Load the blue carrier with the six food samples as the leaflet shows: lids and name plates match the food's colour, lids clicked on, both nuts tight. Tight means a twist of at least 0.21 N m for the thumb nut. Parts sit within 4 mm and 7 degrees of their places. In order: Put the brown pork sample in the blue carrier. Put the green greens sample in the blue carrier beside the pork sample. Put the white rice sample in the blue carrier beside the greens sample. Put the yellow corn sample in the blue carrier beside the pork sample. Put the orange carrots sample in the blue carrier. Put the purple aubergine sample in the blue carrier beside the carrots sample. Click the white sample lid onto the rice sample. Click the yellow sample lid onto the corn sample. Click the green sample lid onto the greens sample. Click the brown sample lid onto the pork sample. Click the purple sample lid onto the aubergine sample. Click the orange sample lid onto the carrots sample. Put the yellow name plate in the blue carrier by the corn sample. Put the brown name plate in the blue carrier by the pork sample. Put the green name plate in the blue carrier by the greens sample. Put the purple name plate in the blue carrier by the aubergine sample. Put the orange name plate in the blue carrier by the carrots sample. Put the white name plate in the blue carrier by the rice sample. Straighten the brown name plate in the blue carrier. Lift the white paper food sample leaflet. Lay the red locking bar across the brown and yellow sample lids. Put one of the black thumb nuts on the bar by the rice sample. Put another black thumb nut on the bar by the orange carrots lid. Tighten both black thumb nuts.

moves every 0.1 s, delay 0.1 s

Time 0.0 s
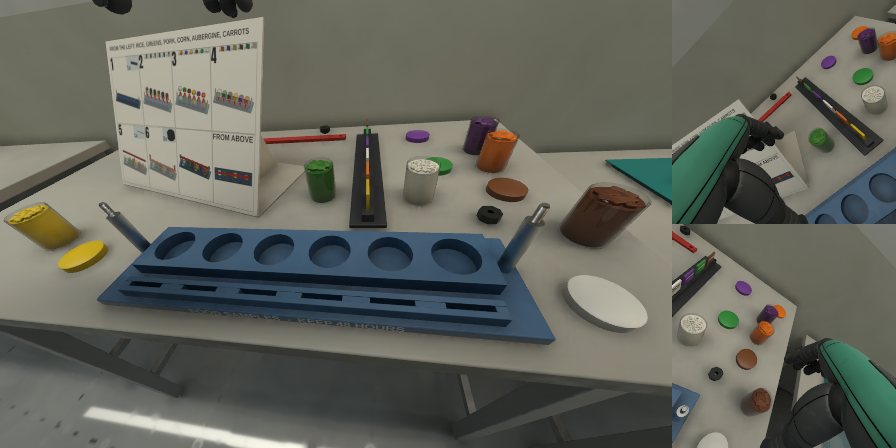C542 R564504291499600500525501597096t515488623i521606624m504606625r487607622l472604602e612512233 L475493304501600500475500403096t515512623i521394624m504394625r487393622l472396602e404501280 E515521

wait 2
Ri501500500r500489501l500498501
Ri502500500m501500500r500458494l502476507
Rm502500500r502437467l506446496
Rr503451448l507440468
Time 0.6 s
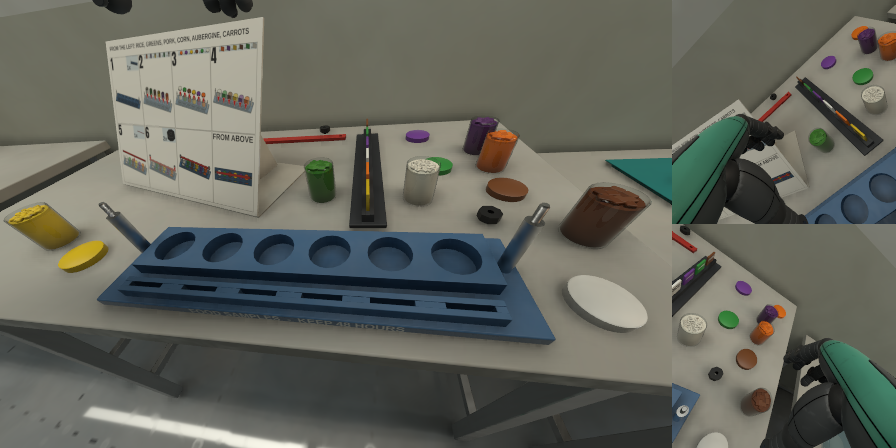C542 R564504291499600500525501597096t515488623i523605624m505606625r488560612l474575609e612512233 L475493304501600500475500403096t515512623i521394624m504394625r487393622l472396602e404501280 E515521

Ri501500500r502479458l505464455
Rl501490466
hold
Ri500498501r500501495l500501495
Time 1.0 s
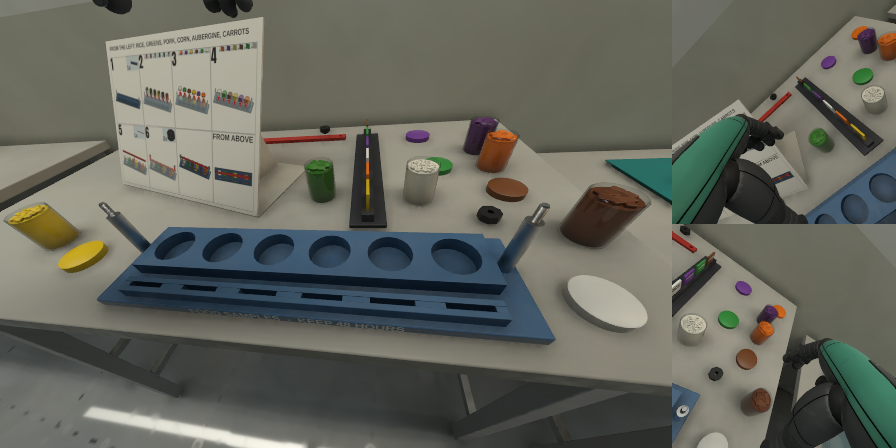C542 R564504291499600500525501597096t515488623i524605624m506606625r490539570l478538563e612512233 L475493304501600500475500403096t515512623i521394624m504394625r487393622l472396602e404501280 E515521

R505498494t500506501i500491501m500494500l501501497e504498491
R513495485t500511501i500486501m500488500e509494477
R523495475t500512501i500488500m500488500e514495463 L500499499
R530499468t500511500i500497500m500489500e517500452
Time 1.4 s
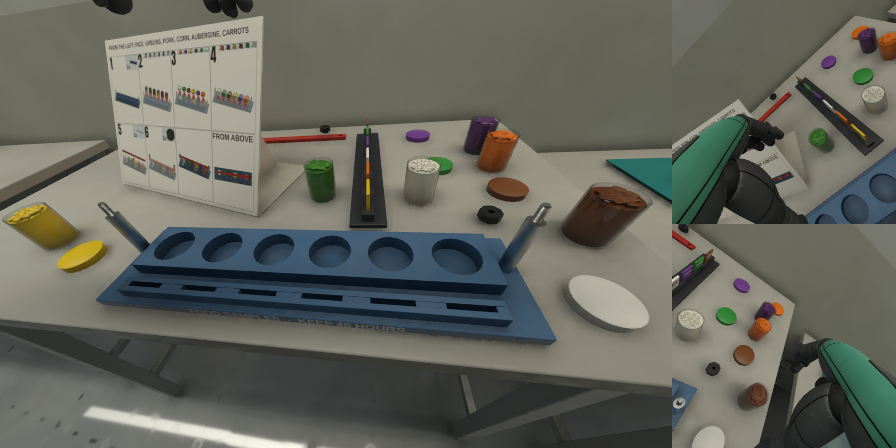C542 R569502285499600500525501597080t515498624i524591626m506595625r490540566l479539560e616510224 L475493304501600500475500403096t515512623i521394624m504394625r487393622l472396602e404501279 E515521

R530507468t500505500i500497500m500495500
R524512474t500501500i500499500m501500500
R515513485t500509501i500494500m500496500r500500499l500500499
R506506494t500502500i500499500m500498500r501500500
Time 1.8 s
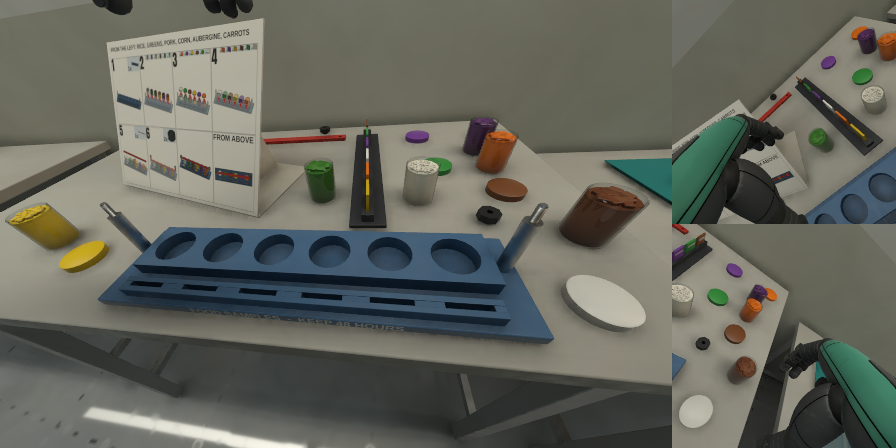C542 R579507275499600500525500597069t515505625i524589626m506590625r490540566l479539560e621515209 L475493304501600500475500403096t515512623i521394624m504394625r487393622l472396602e404501280 E515521

Rt500507500i500498500m500496500r500500499
Rt500497500i500501500m501500500r500500501
Rl500500501
Rt500497500m500501500
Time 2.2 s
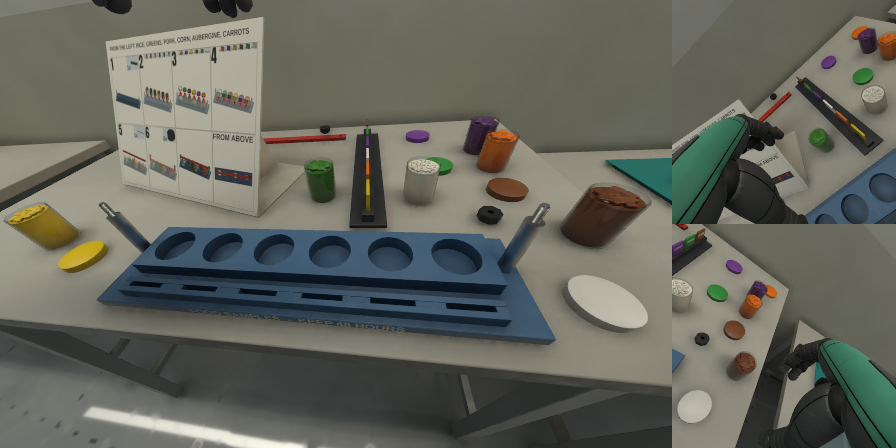C542 R580507275499600500525501597066t515506625i524588626m507588625r490540566l479539559e621516209 L475493304501600500475500403096t515512623i521394624m504394625r487393622l472396602e404501280 E515521

R500499500 L500499499
R500494499e499497502 L500494498e501496500
R499486497501500500500e499492504 L499486497501500500500e501489498
R499479496e498485503 L499479496e500482496
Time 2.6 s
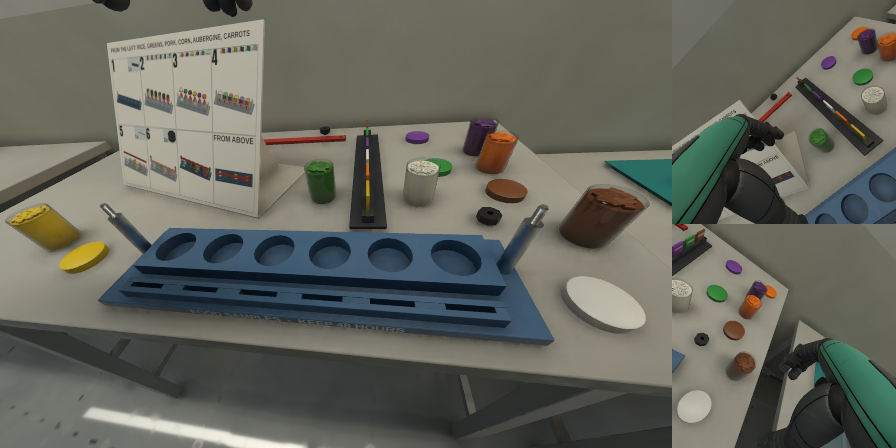C541 R580507275499600500525500597067t515506625i524588626m506588625r490540567l479539560e621517210 L475493304501600501475501403096t515512623i521394624m504394625r487393622l472396602e405501280 E515521

R499474497e497480502 L499475496e500478495
R500471498e496478504 L499471498e503475496
R500473499e496478503 L500473500500500500500e503477496
R500478501e497480500 L500478501e501481496
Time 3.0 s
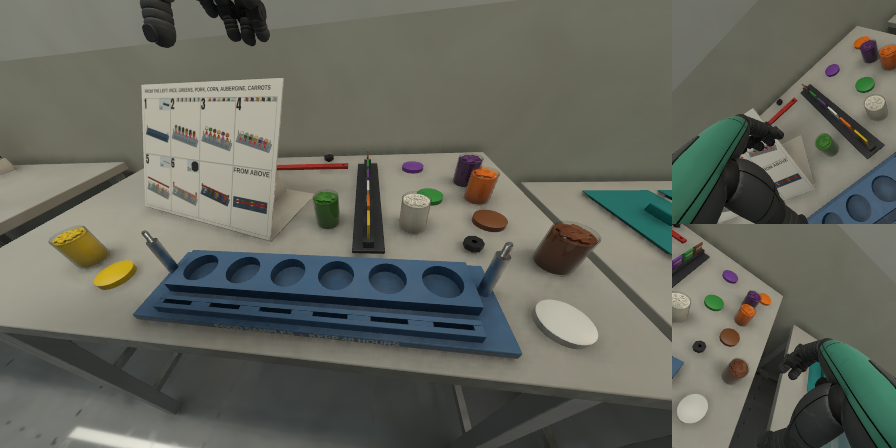C538 R581509280499600501525500597067t515506625i524588626m506588625r490540567l479539560e621523217 L477495310501600501475501403096t515512623i521394624m504394625r487393622l472396602e407506285 E515521

R500482501e497483498 L500483500e501484497
R500484500501501499500e498485498 L500484500e501485498
R500482499e498484498 L500482500e501484498
R500480500500500500500e497481498 L500479500e501482497
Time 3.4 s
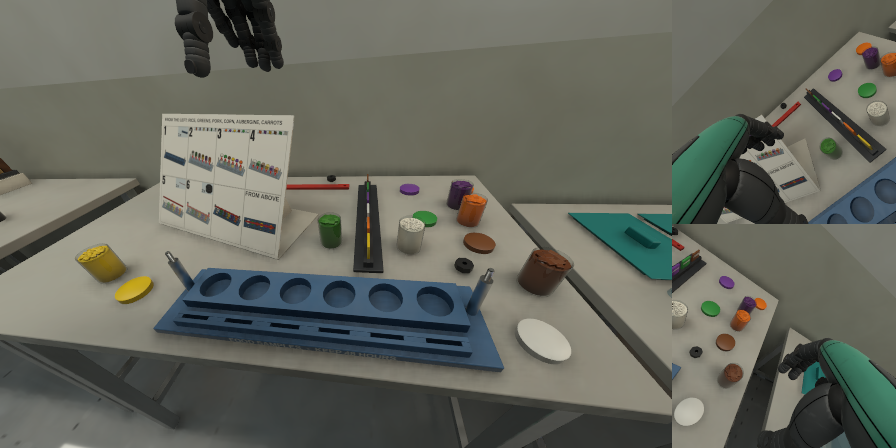C535 R583512285500600501526499596067t515506625i524588626m506588625r490540567l479539560e621525221 L479499315501600501474501403096t515512623i521394624m504394625r487393622l472396602e410509289 E515521

R500481500e497482498 L500481500e501483497
R500482501e497483499 L500482500e501484497
R500485501e498485498 L501485501e501486498
R500483501e497484499 L501483501e502484498
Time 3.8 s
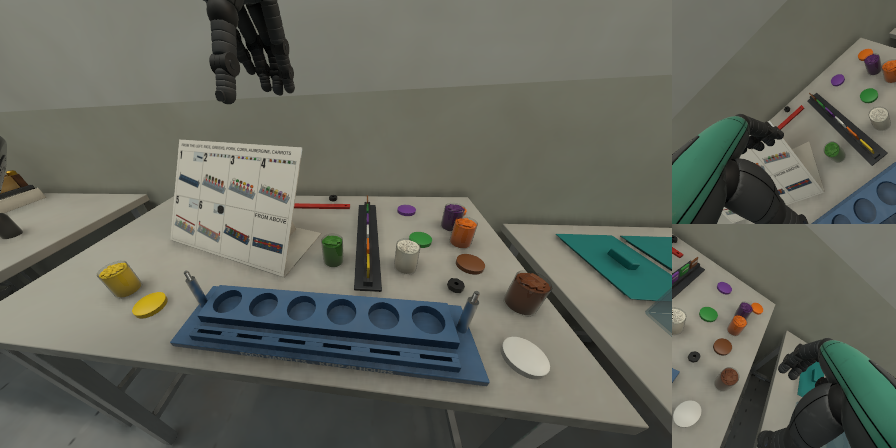C532 R584515290499600501526500596067t515506625i524588626m506588625r490540567l479539560e621528226 L480501321501600501474501403096t515512623i521394624m504394625r487393622l472396602e412512293 E515521

R501481501e497483499 L501481501e501483497
R501481501e496484501 L500481501e502483497
R500485501e496487502 L500485502499500500500e501486498
R500491502499500500500e497490500 L500491503e499488497
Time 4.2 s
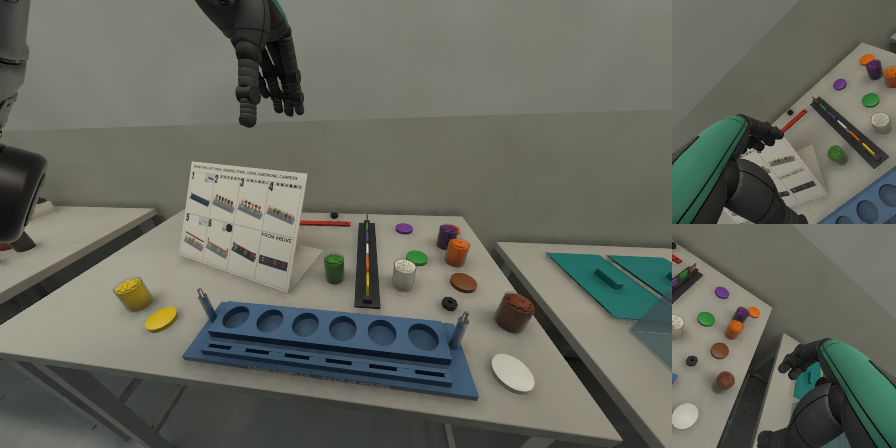C530 R586518295499600501526499596067t515506625i524588626m506588625r490540567l479539560e621533230 L482504325501600501474501404096t515512623i521394624m504394625r487393622l472396602e414516297 E515521

R500497502e498496501
Re499501502 L500501501
hold
hold
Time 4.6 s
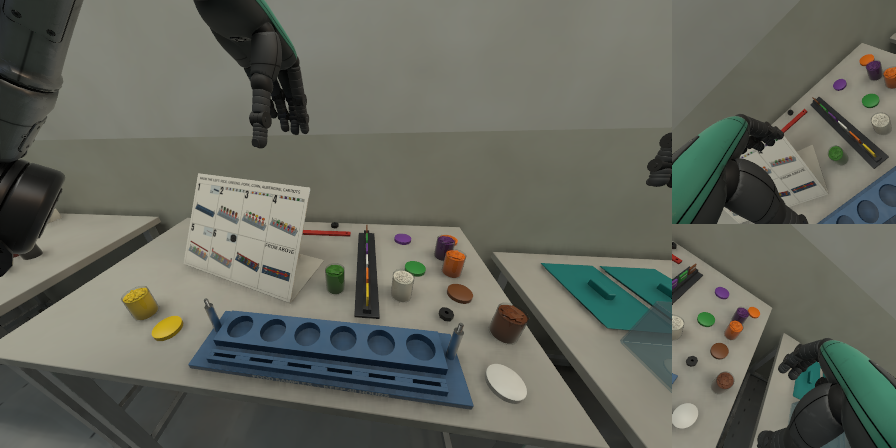C529 R587522297499600500526500596067t515506625i524588626m506588625r490540567l479539560e621536232 L483508328501600500474500404096t515512623i521394624m504394625r487393622l472396602e414518298 E515521

hold
B500501500
B501509503
B504522507
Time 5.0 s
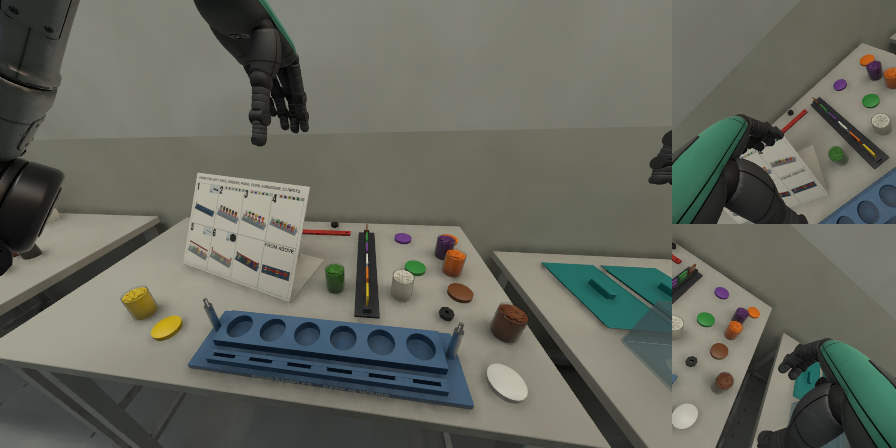C529 R586522297499600500526500596067t515506625i524588626m506588625r490540567l479539560e620535233 L483508328500600500474501404096t515512623i521394624m504394625r487393622l472396602e413518299 E515521

B507536512
B509548516
B509556519
B510561519
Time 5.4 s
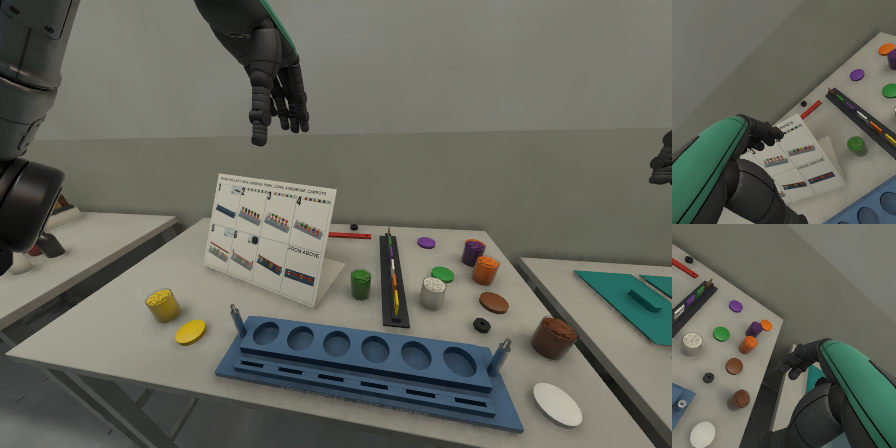C529 R586522297499600500526500596067t515506625i524588626m506588625r490540567l479539560e623535230 L483508328500600500474501404096t515512623i521394624m504394625r487393622l472396602e417518298 E515521

B510560519
B510556518
B508548516
B506537512
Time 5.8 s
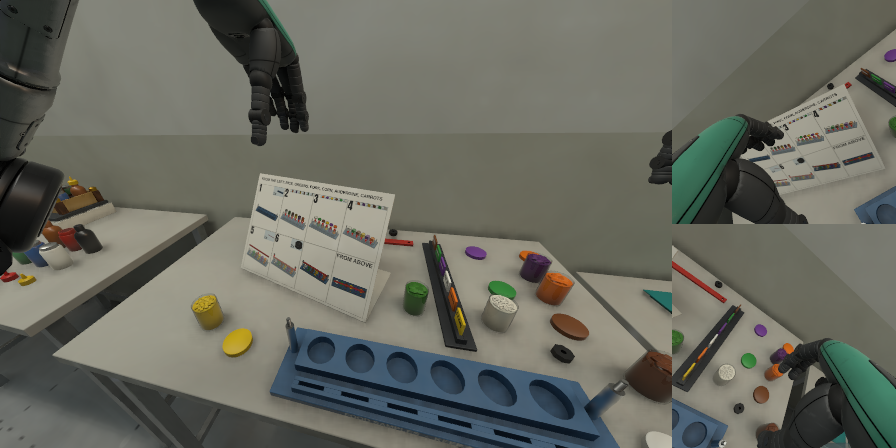C529 R587521297499600500526500596067t515506625i524588626m506588625r490540567l479539560e624535230 L483508328501600500474501404096t515512623i521394624m504394625r487393622l472396602e417518297 E515521

B504522508
hold
hold
hold
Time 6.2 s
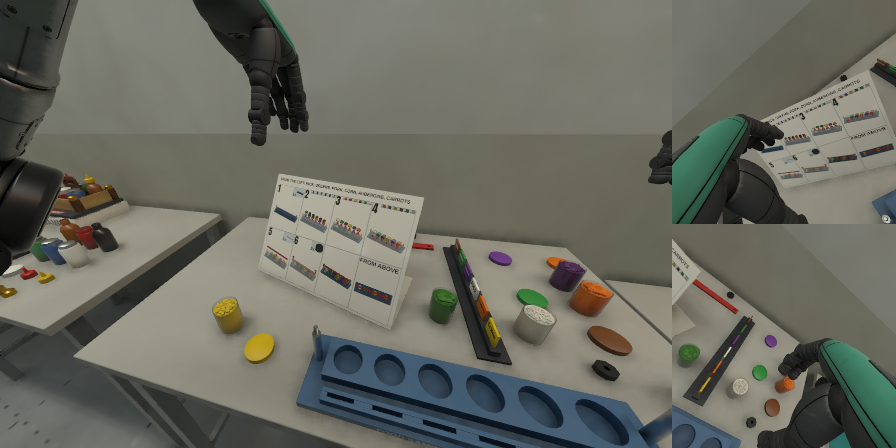C529 R586521297500600500526500596067t515506625i524588626m506588625r490540567l479539560e622535232 L482508328501600500474501404096t515512623i521394624m504394625r487393622l472396602e415518298 E515521

hold
hold
hold
hold
